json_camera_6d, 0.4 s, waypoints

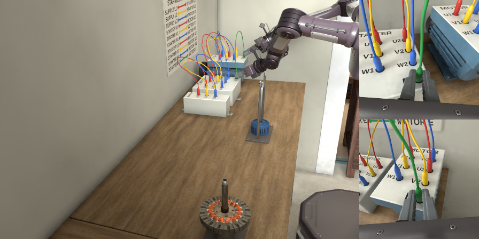R 361 -363 1903, -85 47 24, 1 -44 90, 11. L 296 -226 1765, -64 23 73, 64 -36 68, 11. Base. Camera 667, -5 -90 -43
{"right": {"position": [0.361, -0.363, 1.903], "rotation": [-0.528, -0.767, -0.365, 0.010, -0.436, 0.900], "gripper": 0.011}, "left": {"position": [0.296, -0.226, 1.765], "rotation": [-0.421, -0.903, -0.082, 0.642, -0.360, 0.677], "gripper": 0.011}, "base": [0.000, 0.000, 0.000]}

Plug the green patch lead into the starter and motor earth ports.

{"right": {"position": [0.360, -0.361, 1.904], "rotation": [-0.563, -0.748, -0.351, 0.007, -0.429, 0.903], "gripper": 0.000}, "left": {"position": [0.296, -0.224, 1.766], "rotation": [-0.439, -0.897, -0.053, 0.646, -0.356, 0.676], "gripper": 0.000}, "base": [0.000, 0.000, 0.000]}
